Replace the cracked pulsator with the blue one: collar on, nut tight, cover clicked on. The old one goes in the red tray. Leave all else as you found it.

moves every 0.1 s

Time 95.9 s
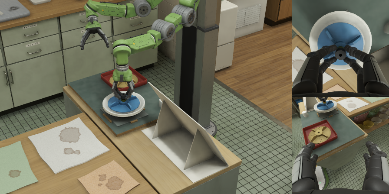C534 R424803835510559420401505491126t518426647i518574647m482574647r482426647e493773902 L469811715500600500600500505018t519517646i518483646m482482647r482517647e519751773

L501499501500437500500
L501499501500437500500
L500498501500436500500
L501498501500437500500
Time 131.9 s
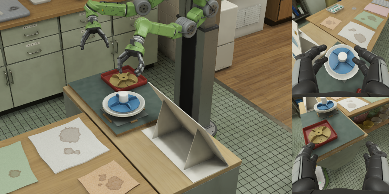C534 R424803835510559420401505491126t518426647i518574647m482574647r482426647e493771902 L476781722471560425407500536069t518542647i518457646m482457646r482542646e551767815

hold
hold
hold
hold
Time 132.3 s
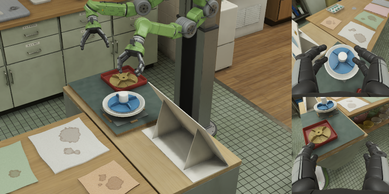C534 R424803835510559420401505491126t518426647i518574647m482574647r482426647e493771902 L475781722471560426407500536069t518542647i518457646m482457646r482542646e551767815

hold
hold
hold
hold
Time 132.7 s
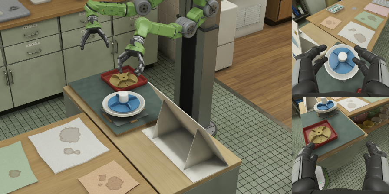C534 R424803835510559420401505491126t518426647i518574647m482574647r482426647e493771902 L476781722471560426407500536069t518542647i518457646m482457646r482542646e551767815

done
